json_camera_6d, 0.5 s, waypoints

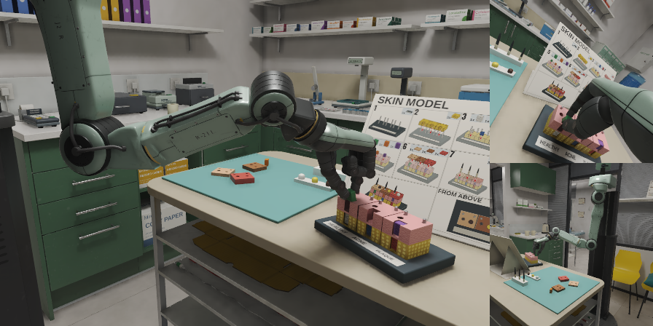R 206 50 730, 26 89 37, 89 -37 27, 0, tips 21 44 149, 22 69 150, 8 54 76, -13 52 68. Base. Camera 347, 1 -96 -27
{"arm": {"position": [0.206, 0.050, 0.730], "rotation": [-0.380, -0.261, 0.888, 0.887, -0.374, 0.270], "gripper": 0.000, "thumb": [0.021, 0.044, 0.149], "index": [0.022, 0.069, 0.150], "middle": [0.008, 0.054, 0.076], "ring": [-0.013, 0.052, 0.068]}, "base": [0.000, 0.000, 0.000]}

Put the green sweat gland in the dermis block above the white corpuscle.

{"arm": {"position": [0.212, 0.054, 0.732], "rotation": [-0.377, -0.250, 0.892, 0.920, -0.209, 0.330], "gripper": 0.000, "thumb": [0.022, 0.055, 0.145], "index": [0.023, 0.058, 0.146], "middle": [0.008, 0.054, 0.076], "ring": [-0.013, 0.052, 0.068]}, "base": [0.000, 0.000, 0.000]}
